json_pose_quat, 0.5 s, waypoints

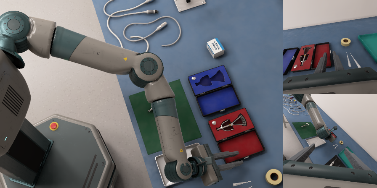R 680 -133 1036, 32 78 -54, 94 -19 29, 128. L 835 148 842, 65 50 -57, 61 -79 0, 25. Camera 789 -263 2335, -22 34 -92, 94 32 -11
{"right": {"position": [0.680, -0.133, 1.036], "rotation": [0.193, -0.633, -0.607, -0.440], "gripper": 0.128}, "left": {"position": [0.835, 0.148, 0.842], "rotation": [0.151, -0.839, -0.287, -0.437], "gripper": 0.025}}

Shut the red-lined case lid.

{"right": {"rotation": [0.192, -0.633, -0.607, -0.440]}, "left": {"position": [0.836, 0.148, 0.827], "gripper": 0.020}}
